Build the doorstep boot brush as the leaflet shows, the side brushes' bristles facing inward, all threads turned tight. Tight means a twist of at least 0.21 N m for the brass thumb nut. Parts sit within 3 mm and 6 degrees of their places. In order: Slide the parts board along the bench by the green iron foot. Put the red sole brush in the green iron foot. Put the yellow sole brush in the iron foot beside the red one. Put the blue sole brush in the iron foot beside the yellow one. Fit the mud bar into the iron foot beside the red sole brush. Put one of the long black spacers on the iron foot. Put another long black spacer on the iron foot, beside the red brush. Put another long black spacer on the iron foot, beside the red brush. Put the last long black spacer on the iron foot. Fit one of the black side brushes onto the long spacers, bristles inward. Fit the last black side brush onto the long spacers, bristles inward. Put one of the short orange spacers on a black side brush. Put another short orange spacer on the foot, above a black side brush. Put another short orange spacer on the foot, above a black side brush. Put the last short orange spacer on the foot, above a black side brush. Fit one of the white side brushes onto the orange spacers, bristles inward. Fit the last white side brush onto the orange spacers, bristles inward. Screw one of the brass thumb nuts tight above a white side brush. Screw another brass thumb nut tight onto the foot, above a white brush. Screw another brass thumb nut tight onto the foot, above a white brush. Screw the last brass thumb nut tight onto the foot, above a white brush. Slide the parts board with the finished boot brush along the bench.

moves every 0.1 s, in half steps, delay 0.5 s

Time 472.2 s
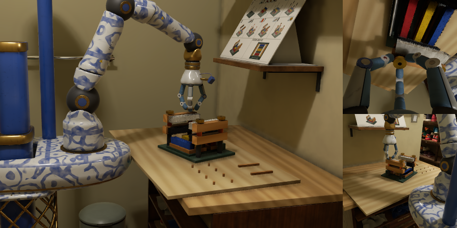C511 R520564636500600500408500462028t500478646i518510646m480511646e455472595

R500500500500556500500t500501500i496497500
R500500498500596500500t500504498i496498498m506496497
R500500500500616500500t500509496i490496495m512492495
R500500502500620500500t500513494i484494491m517489491
R500500500500622500500i483495491m516489491
R500500500500622500500i483496492
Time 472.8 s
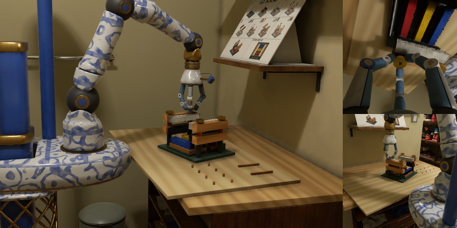C511 R520564636500600500404500471026t500480648i518510647m480512648e455472595

R500498502500620500500m515488492
R500498502500620500500i483497492m514488492
R502500502500622500500i482497492
R502500502498622500500
R502500500500620500500
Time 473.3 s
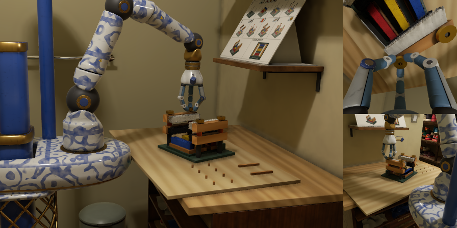C511 R520564636500600500427500568022t500482646i517507646m483512647e454472597

R504500500500620500500
R504498500500622500500
R504500500498622500500t500511495i482498492m514488492
R504500498500620500500
R504500498500620500500
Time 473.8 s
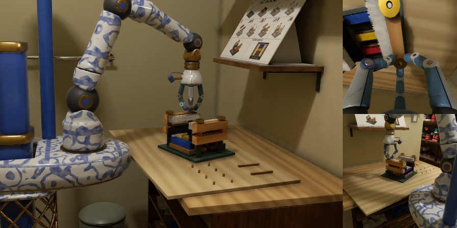C511 R519564636500600500526500596022t500482646i517508646m482511647e452472600

R502500496500622500500
R502500496498622500500
R502500496498622500500
R502500496498622500500
R501500494500622500500i482499492
